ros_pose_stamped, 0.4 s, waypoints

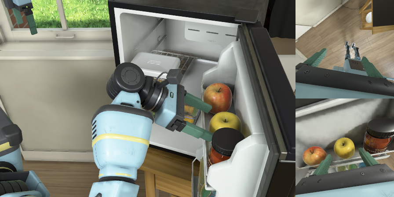R 448 -506 1412, 60 -63 -50, -72 -69 0, 85. L 351 252 1430, 0 0 -100, 0 -100 0, 110. Camera 15 -830 1906, 49 61 -62, 75 -66 -4
right_pose: {position: {x: 0.4477, y: -0.5064, z: 1.4116}, orientation: {x: 0.795, y: -0.341, z: 0.461, w: 0.196}}
right_gripper: {position: 0.0849}
left_pose: {position: {x: 0.3515, y: 0.2517, z: 1.4300}, orientation: {x: 1.000, y: 0.000, z: 0.000, w: 0.000}}
left_gripper: {position: 0.1100}

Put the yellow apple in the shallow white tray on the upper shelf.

right_pose: {position: {x: 0.4845, y: -0.5453, z: 1.3802}, orientation: {x: 0.795, y: -0.341, z: 0.462, w: 0.196}}
left_pose: {position: {x: 0.3513, y: 0.2520, z: 1.4301}, orientation: {x: 1.000, y: 0.000, z: 0.000, w: 0.000}}
